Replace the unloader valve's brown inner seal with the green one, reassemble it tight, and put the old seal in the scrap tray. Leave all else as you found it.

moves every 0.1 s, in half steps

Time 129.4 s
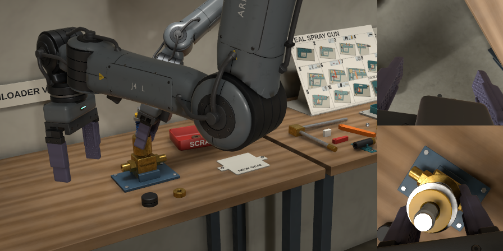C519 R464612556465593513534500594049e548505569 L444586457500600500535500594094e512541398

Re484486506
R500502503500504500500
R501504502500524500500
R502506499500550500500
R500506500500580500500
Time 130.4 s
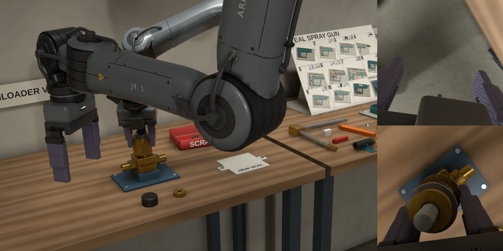C519 R462613555504593537599500489049e533520549 L444586457500600500535500594094e512541398

R497502505501614502500
R498502507501614502500
R498502507501614502500
R500502506501614502500
R501502507501614502500
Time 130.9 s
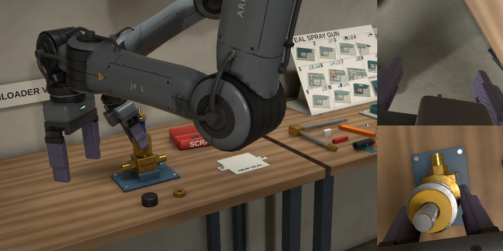C519 R461613556535593514537500407049e514516533 L444586457500600500535500594094e512541398

R501502504501614502500e466466500
R502502506501614502500e485476513
R504500505500614500500
R504500505500614500500
R505500503500614500500
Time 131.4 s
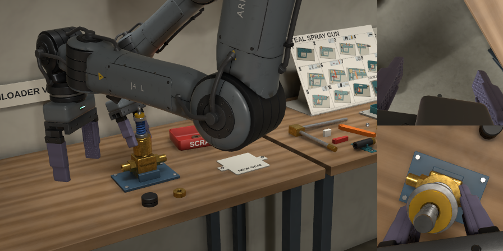C519 R462613557528593476435500424049e510510537 L444585457500600500535500594094e512541398

R504500502500612500500
R503500500500610500500e567564492
R502500499500610500500
R503500497500612500500
R503500497500614500500
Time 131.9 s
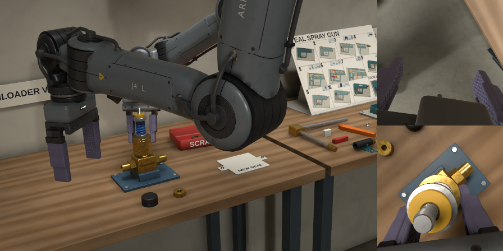C519 R463613557493593464402500519049e527527532 L444586457500600500535500594094e512541398

R503502497500614500500
R503502497500614500500
R502502496500616500500
R502502496498616501500
R502502496498614501500
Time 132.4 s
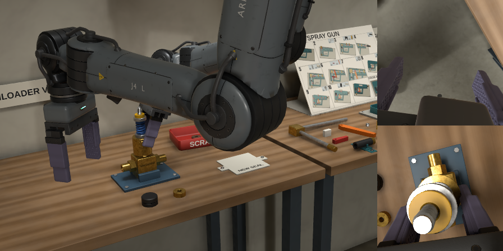C519 R464613557465593489470500596049e542539502 L444586457500600500535500594094e512541398

R499502496498614501500
R499502496498612501500e536506453
R499502496498594501500e526504481
R499504498498568501512
R499504498498538501500
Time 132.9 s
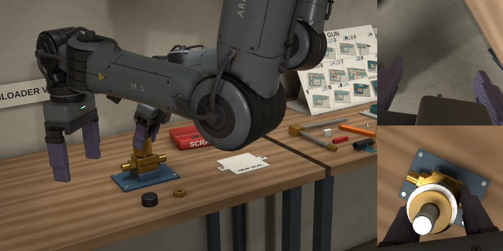C519 R463613556468593519551500586049e550541491 L444586457500600500535500594094e512541398

R500504500500516500500
hold
hold
R497498500500500503500
hold
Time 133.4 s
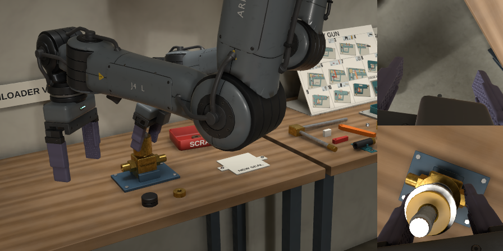C519 R463613556468593520555500584061e549540491 L444586457500600500535500594094e512541398

R500500500500500500500
hold
hold
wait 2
R500498500500476500500
R500498500500448500500
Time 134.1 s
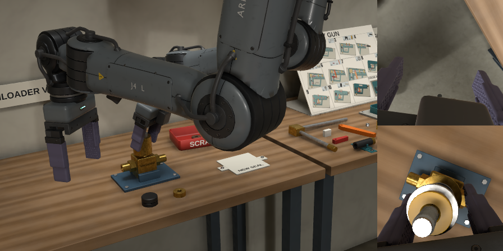C519 R463613556467593518548500588061e549540491 L444586457500600500535500594094e512541398

R501500504500420500500
R500500506500400500500e480500544
R500500506500390500500
R500500503498386501500
R497498500498386501500
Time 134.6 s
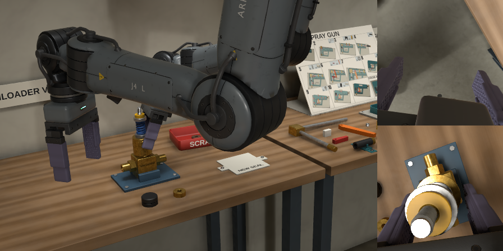C519 R463613557466593486460500592061e543539504 L444586457500600500535500594094e512541398

R497496503498386501500
R495498504497386500500e446454621
R494496502499386498500
R494496502500386500500
R496498498500388500500
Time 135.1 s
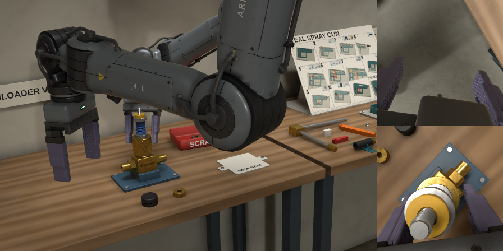C519 R462613557497593463400500507061e527526533 L444586457500600500535500594094e512541398

R500498500499394498500
R501500502499396498500
R501500502500394500500e443456489
R499502496500390500500e470498460
R499502493500388500500e489520454
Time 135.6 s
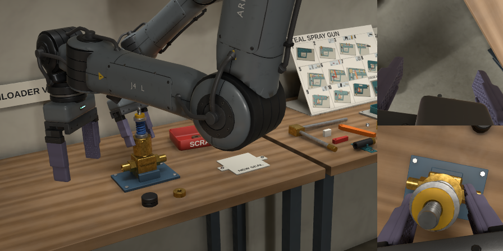C519 R462613557530593478441500419061e511511537 L444586457500600500535500594094e512541398

R498500494500386500500
R498500494500386500500
R499502496500388500500
R503502495500388500500
R503500495500388500500
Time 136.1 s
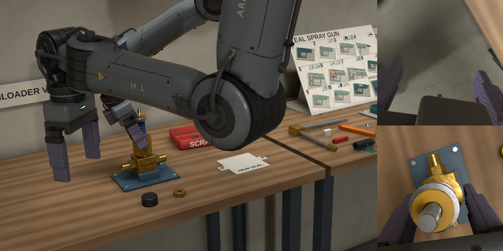C519 R461613556533593516543500410061e517519532 L444586457500600500535500594094e512541398

R503500497500388500500
R502500499500388500500
R503500500500390500500
R502500499500390500500
R503502500500388500500
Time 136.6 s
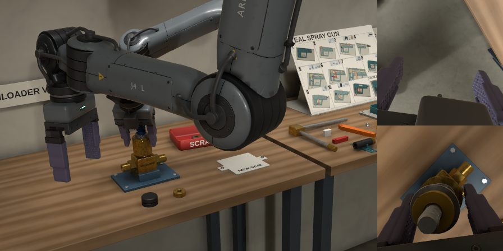C519 R462612555501593538600500495061e534522547 L444586457500600500535500594094e512541398

R504502502499388498500e557454588
R504500502499390498500
R500498503498390501500
R498498504498408501500
R497496505500432503460
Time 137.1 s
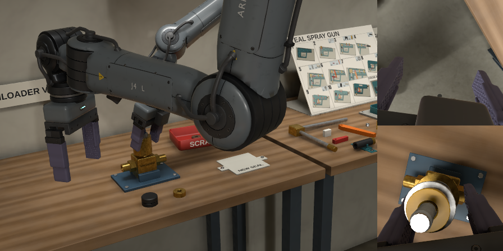C519 R464613555471593522557499582061e545508566 L444586457500600500535500594094e512541398

R493496501500458503460
R494498502498482501460
hold
R497498503498502501490
R497498503501502502490
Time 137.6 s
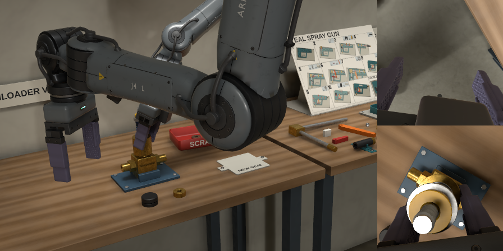C519 R464613556466593515540500592050e547505569 L444586457500600500535500594094e512541398

R497498503501500502490
hold
hold
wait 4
Re493492504
Re484486506
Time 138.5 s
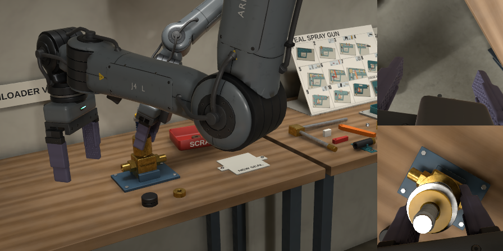C519 R464613556466593515540500592050e546505569 L444586457500600500535500594094e512541398

R497498503500502500500e483486504
R496498501500520500500e490502495
R496498501500544500500
R494498500500574500500
R493498501501600502500
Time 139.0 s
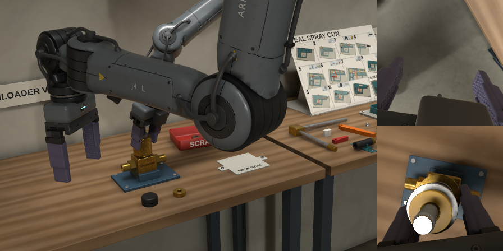C519 R463613555476593527574500567050e542507566 L444586457500600500535500594094e512541398

R493498501501610502500
R491498502501612502500
R491498505501614502500
R492498507501614502500
R492498507503614500500
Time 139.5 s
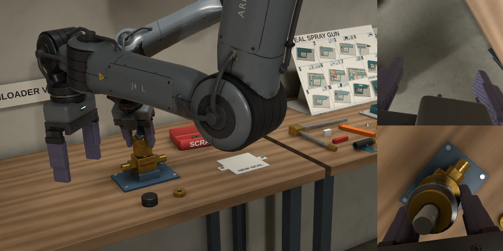C519 R462613555512593534595500467050e528520544 L444586457500600500535500594094e512541398

R494498508503614500500
R497498508503612500500
R498498507502612499500e435462471
R498498507502612499500
R500498506502612499500e476476497
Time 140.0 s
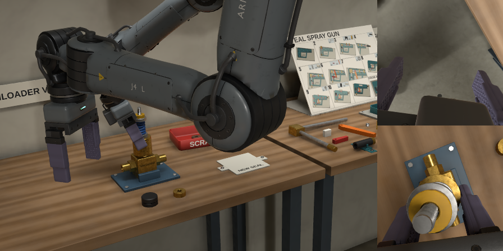C519 R461613556537593506517500401050e509512533 L444586457500600500535500594094e512541398

R501498504502614499500e498492507
R501498504500612500500
R503498503500612500500e514496528
R501500502500614500500
R502500499499612498500
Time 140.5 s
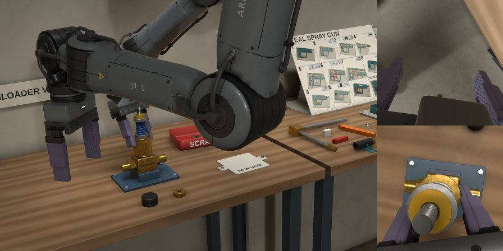C519 R462613557523593471421500438050e513512538 L444586457500600500535500594094e512541398

R502498499499612498500
R500498497500612500500
R500500497500612500500
R502500496500614500500
R502500496500614500500
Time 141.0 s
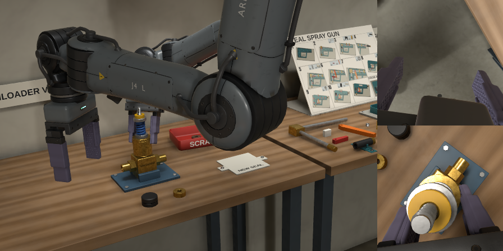C519 R463613557485593466408500540050e530531523 L444586457500600500535500594094e512541398

R500500494500612500500
R500500494500612500500
R498500494500612500500
R499500496500614500500e548518418
R496500495500614500500e558516445
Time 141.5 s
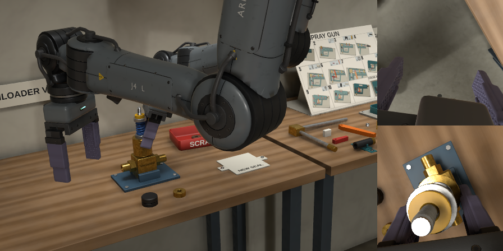C519 R464613556464593497491500600050e542539496 L444586457500600500535500594094e512541398

R496500495501610502500e552512466
R496500495501592502500e532506483
R496500498501570502511
R496500498501542502500
R497500500501516502500
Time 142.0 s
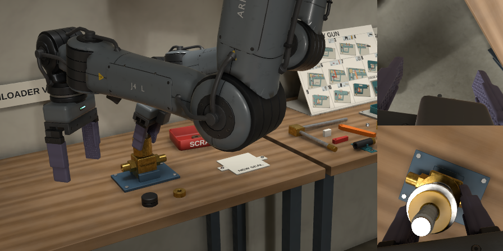C519 R463613556469593520554500584057e549540491 L444586457500600500535500594094e512541398

hold
R499500498500500500500
hold
hold
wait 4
R502502499
